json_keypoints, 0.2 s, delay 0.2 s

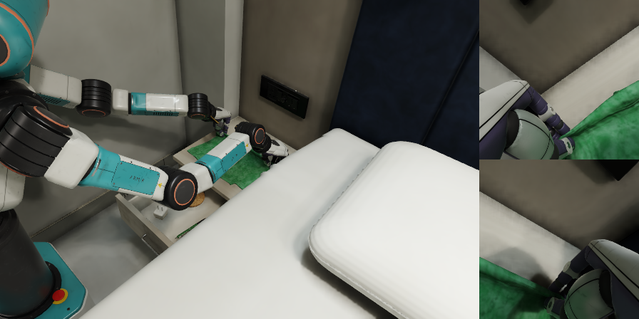R 806 -250 144, 4 -1 -100, 96 -29 4, 0, tips 16 38 123, 21 53 120, 4 50 124, -13 48 120, -27 50 106. L 805 -6 145, 10 1 -100, -98 -15 -10, 0, tips 17 -37 123, 21 -53 121, 4 -49 124, -13 -48 119, -28 -50 106. Camera 28 -778 1035, 55 48 -69, 69 -73 4
{"right": {"points": [801.3, -248.4, 263.9, 796.5, -246.9, 143.6, 815.6, -252.7, 144.4], "thumb": [16.3, 37.8, 122.5], "index": [21.0, 53.0, 120.2], "middle": [3.7, 49.8, 123.7], "ring": [-12.6, 48.0, 119.7], "little": [-27.5, 50.2, 106.2]}, "left": {"points": [793.4, -7.1, 264.2, 795.0, -7.4, 143.8, 814.7, -4.5, 145.7], "thumb": [17.2, -37.2, 122.9], "index": [20.6, -53.1, 120.6], "middle": [4.5, -49.1, 124.0], "ring": [-12.8, -48.0, 119.5], "little": [-28.2, -49.8, 106.1]}}

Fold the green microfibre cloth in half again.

{"right": {"points": [804.6, -249.5, 259.7, 801.0, -248.6, 139.3, 820.2, -254.1, 140.4], "thumb": [16.3, 52.0, 116.9], "index": [20.7, 46.9, 118.5], "middle": [4.4, 44.1, 120.9], "ring": [-12.6, 48.8, 119.7], "little": [-27.2, 50.3, 106.1]}, "left": {"points": [797.1, -6.0, 260.5, 799.7, -5.9, 140.1, 819.4, -3.2, 142.2], "thumb": [16.5, -52.6, 117.0], "index": [20.2, -46.3, 118.7], "middle": [4.8, -43.6, 121.3], "ring": [-12.8, -48.5, 119.4], "little": [-28.0, -49.7, 106.2]}}
